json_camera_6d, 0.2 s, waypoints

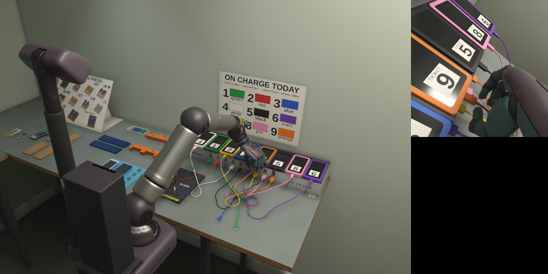R 223 140 1593, 3 88 48, 88 21 -43, 6, tips 17 32 106, 18 62 108, 6 43 74, -10 41 65, -22 39 59. Base. Camera 1802, 0 -87 -49
{"arm": {"position": [0.223, 0.140, 1.593], "rotation": [0.481, -0.435, 0.762, 0.876, 0.209, -0.434], "gripper": 0.006, "thumb": [0.017, 0.032, 0.106], "index": [0.018, 0.062, 0.108], "middle": [0.006, 0.043, 0.074], "ring": [-0.010, 0.041, 0.065], "little": [-0.022, 0.039, 0.059]}, "base": [0.000, 0.000, 0.000]}

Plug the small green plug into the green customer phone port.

{"arm": {"position": [0.220, 0.133, 1.578], "rotation": [0.395, -0.453, 0.799, 0.919, 0.194, -0.344], "gripper": 0.006, "thumb": [0.017, 0.032, 0.106], "index": [0.017, 0.063, 0.107], "middle": [0.006, 0.043, 0.074], "ring": [-0.010, 0.041, 0.065], "little": [-0.021, 0.039, 0.059]}, "base": [0.000, 0.000, 0.000]}
